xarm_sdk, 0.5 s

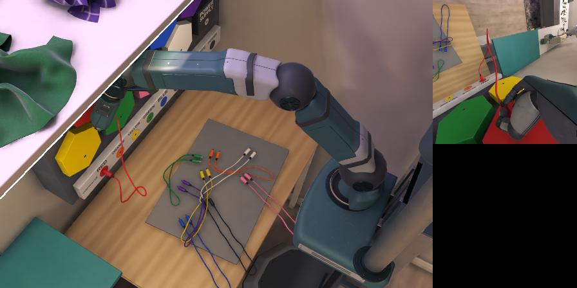R 698 211 572, 56 -43 -71, 0 85 -52, 1, tips 16 35 107, 18 57 108, 6 45 62. Base. Camera 95 681 1493, 27 -48 -83, -86 -51 1
arm.set_servo_cartesian([697.5, 211.3, 572.0, -143.9, 28.3, -160.6])
arm.set_gripper_position(11)
arm.move_thumb(16.4, 34.8, 106.5)
arm.move_index(18.4, 56.9, 108.4)
arm.move_middle(6.4, 45.2, 62.5)
base.move(0.0, 0.0, 0.0)

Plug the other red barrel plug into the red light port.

arm.set_servo_cartesian([703.3, 211.0, 570.5, -143.8, 28.6, -160.7])
arm.set_gripper_position(0)
arm.move_thumb(17.4, 43.9, 101.5)
arm.move_index(20.3, 47.2, 102.8)
arm.move_middle(6.4, 45.2, 61.7)
base.move(0.1, 0.0, 0.0)
